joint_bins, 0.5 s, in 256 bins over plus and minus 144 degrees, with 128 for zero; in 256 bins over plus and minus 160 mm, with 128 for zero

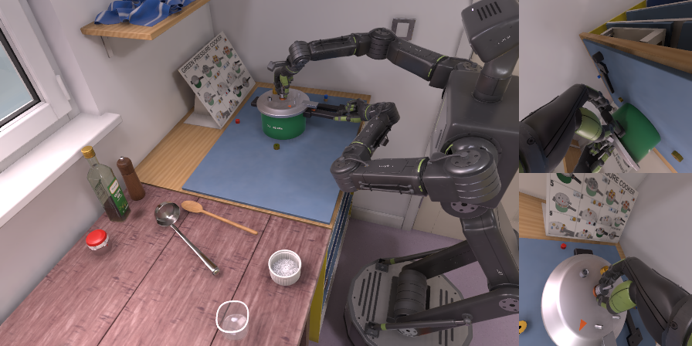R joints 98 33 -94 71 59 -87 81, 646 -270 177, 0 0 -100, 73 -68 0, 19, tips 15 30 124, 24 64 125, 6 64 125, -10 41 57, -21 41 52. L joints 62 -13 -90 95 0 -74 -19, 418 -253 115, 96 2 -30, 7 96 27, 23, tips 15 -27 124, 24 -64 125, 7 -66 125, -10 -43 56, -22 -42 51. Torso joints 446. Base. Camera 231 899 877, 32 -67 -67, -93 -37 -7

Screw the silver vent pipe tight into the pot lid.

127 115 128 107 129 113 148 10 128 125 129 129 130 128 128 130 128 128 129 127 128 128 128 128 128 128 128 128 128 128 23 128 128 128 128 128 128 128 128 128 128 128 128 128 128 128 128 128 128 128
